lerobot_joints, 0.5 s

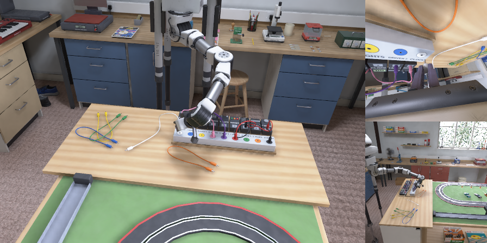R joints -50 83 100 65 54 104 -57, 723 85 94, -54 -47 -70, 66 -75 0, 11. Torso joints 677. Base. Camera 1778 253 890, -80 -12 -58, -16 99 2
{"j1.pos": -50.2, "j2.pos": 82.8, "j3.pos": 100.0, "j4.pos": 64.9, "j5.pos": 54.3, "j6.pos": 103.7, "j7.pos": -57.5, "grip.pos": 10, "t1.pos": 677.2, "forward.pos": 0.0, "left.pos": 0.0, "turn_left.pos": 0.0}

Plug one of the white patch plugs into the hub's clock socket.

{"j1.pos": -50.6, "j2.pos": 82.4, "j3.pos": 100.7, "j4.pos": 64.7, "j5.pos": 56.0, "j6.pos": 102.4, "j7.pos": -56.3, "grip.pos": 0, "t1.pos": 677.2, "forward.pos": 0.1, "left.pos": 0.2, "turn_left.pos": 0.0}
